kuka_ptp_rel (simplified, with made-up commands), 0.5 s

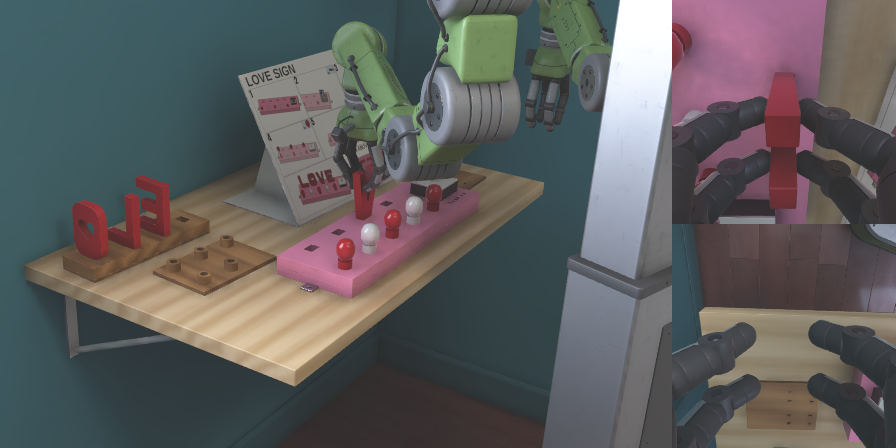R joints 33 -23 78 60 115 153 -28, 405 -408 175, 0 0 -100, -35 94 0, 30, tips 18 -23 146, 18 23 147, -18 23 146, -18 -23 147. L joints -23 -2 43 70 137 134 -9, 486 -5 109, 3 -15 -99, 96 27 -1, 12, tips 18 13 147, 18 -15 147, -18 -14 147, -18 14 146. Torso joints 767. Base. Camera -723 1114 732, 69 -60 -40, -64 -76 4

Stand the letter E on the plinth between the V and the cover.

R: GRIP(29.8)
L: GRIP(23.5)
L: SET_thumb({thumb_x 0.0, thumb_y 6.3, thumb_z 0.4})
L: SET_index({index_x 0.0, index_y -5.4, index_z 0.5})
L: SET_middle({middle_x 0.0, middle_y -5.3, middle_z 0.6})
L: SET_ring({ring_x 0.0, ring_y 5.2, ring_z 0.4})
